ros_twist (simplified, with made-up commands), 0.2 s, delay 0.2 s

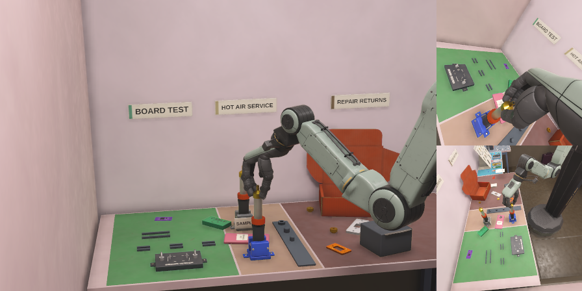R 660 138 200, 3 1 -100, 98 17 4, 17, tips 19 38 148, 32 74 150, 8 76 149, -13 51 67. Camera -679 993 733, 85 -46 -24, -48 -88 -2

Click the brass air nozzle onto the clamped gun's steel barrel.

twist: {linear: {x: 0.000, y: 0.000, z: -0.024}, angular: {x: 0.00, y: 0.00, z: 0.00}}
gripper: {position: 0.002}
thumb: {thumb_x: 0.000, thumb_y: 0.000, thumb_z: 0.000}
index: {index_x: 0.000, index_y: 0.000, index_z: 0.000}
middle: {middle_x: 0.000, middle_y: 0.000, middle_z: 0.000}
ring: {ring_x: 0.000, ring_y: 0.000, ring_z: 0.000}
